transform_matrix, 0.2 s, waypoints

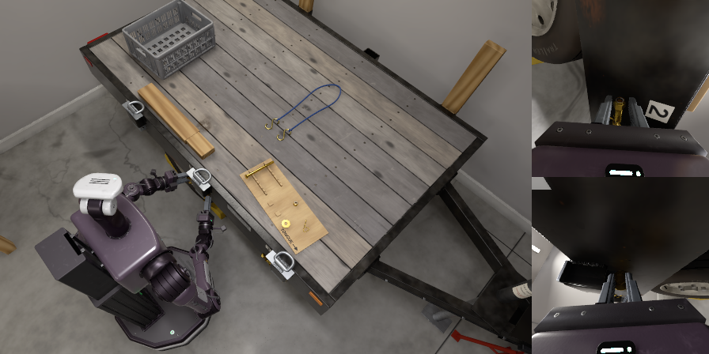R 438 109 634, 69 70 15, 21 0 -98, 18. L 440 274 637, 91 -19 -37, 37 0 93, 29. Base. Camera 80 -594 2246, 36 33 -88, 73 -68 4
right matrix: 0.689 0.213 0.693 0.438 -0.709 0.002 0.705 0.109 0.149 -0.977 0.152 0.634; gripper: 0.018
left matrix: 0.177 0.373 0.911 0.440 0.982 -0.004 -0.189 0.274 -0.066 0.928 -0.367 0.637; gripper: 0.029
base: 0.000 0.000 0.000

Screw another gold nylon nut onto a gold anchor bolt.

right matrix: 0.661 0.347 0.665 0.439 -0.708 -0.003 0.706 0.110 0.247 -0.938 0.244 0.633; gripper: 0.000
left matrix: 0.160 0.557 0.815 0.440 0.982 -0.008 -0.187 0.274 -0.097 0.831 -0.548 0.637
